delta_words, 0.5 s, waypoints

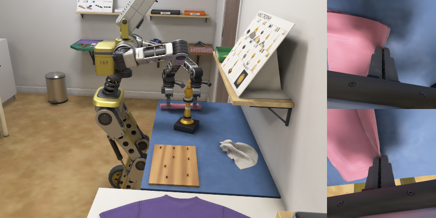R 47 711 1669, 0 100 0, 2 0 -100, 2. L 208 711 1671, 0 100 0, 2 0 -100, 2. Base. Camera 751, 1 41 91, 100 -2 0

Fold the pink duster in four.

R right 1 down 16 near 13 ccw 1 close 2 L down 16 near 14 tipaway 0 close 2 B500500500
